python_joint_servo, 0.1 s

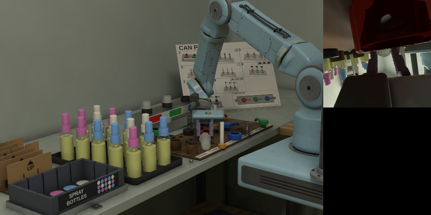R joints 8 57 -7 99 9 85 -14, 483 -4 815, -48 58 -66, -77 -64 -1, 29. Torso joints 517. Base. Camera -595 1309 1298, 67 -71 -22, -73 -69 -2
arm.servo_j([0.142, 0.989, -0.114, 1.731, 0.163, 1.485, -0.237])
arm.gripper.move(0.029)
torso.move(0.517)
base.move(0.000, 0.000, 0.000)

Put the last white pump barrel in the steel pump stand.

arm.servo_j([0.133, 0.948, -0.131, 1.740, 0.168, 1.457, -0.226])
arm.gripper.move(0.024)
